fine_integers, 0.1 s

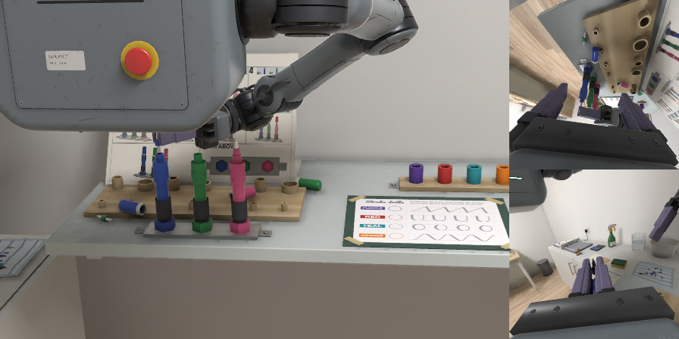R 366 65 192, -72 69 -4, 69 72 1, 11. L 456 215 200, -26 -55 -79, 90 -43 0, 94. Base. Camera -1018 -364 621, 93 17 -33, 17 -98 -4
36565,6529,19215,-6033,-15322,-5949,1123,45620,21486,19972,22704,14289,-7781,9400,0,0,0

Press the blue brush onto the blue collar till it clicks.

36567,6536,18513,-6015,-15265,-5964,580,45611,21480,19975,22705,14289,-7783,9400,-9,-21,1
